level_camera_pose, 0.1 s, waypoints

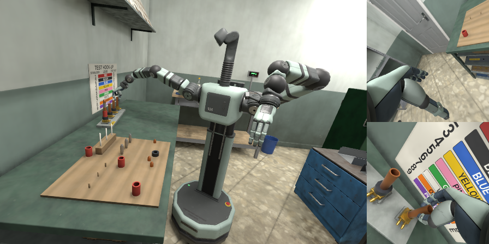R -513 343 1336, -1 100 1, -100 -1 -7, 12, tips 13 24 104, 20 49 105, 6 49 106, -9 37 47. L 272 213 516, 0 100 0, 50 0 86, 81, tips 13 10 103, 18 -89 104, 3 -89 105, -11 -90 102. Base. Camera 455, 4 34 94, 99 -11 0
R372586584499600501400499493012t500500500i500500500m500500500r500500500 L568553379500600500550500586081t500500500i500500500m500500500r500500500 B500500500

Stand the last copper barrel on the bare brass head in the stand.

R372587584500600500400500492014t500499500i500501500m500501500
